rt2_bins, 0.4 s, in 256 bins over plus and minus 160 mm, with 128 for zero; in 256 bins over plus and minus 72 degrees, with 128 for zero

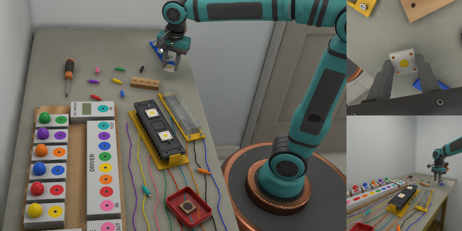R 514 -217 60, 0 0 -100, 90 -44 0, 34. Camera 772 1084 971, -17 -74 -65, -99 13 10

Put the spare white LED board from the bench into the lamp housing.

0 140 174 161 128 128 142 255
